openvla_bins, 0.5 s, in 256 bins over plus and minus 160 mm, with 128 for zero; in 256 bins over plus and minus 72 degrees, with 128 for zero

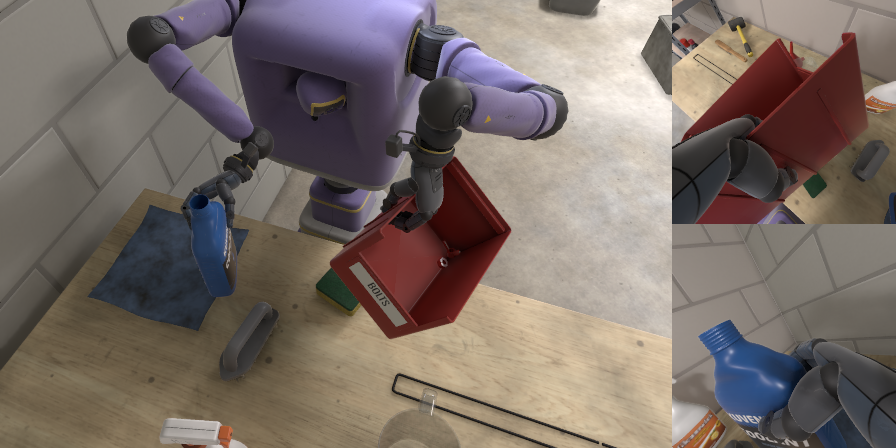R -249 -2 969, 9 96 -27, -99 8 -7, 53, tips 17 6 106, 26 75 107, 7 75 107. L 90 -19 785, -59 32 74, -56 -82 -10, 0, tips 17 -31 104, 26 -44 106, 7 -44 106. Camera 980, -3 -60 -80

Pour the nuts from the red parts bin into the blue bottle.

128 128 128 128 128 128 117 128 128 128 128 128 128 128 128 128 56 79 97 133 117 146 0 128 128 128 128 128 128 128 128 128
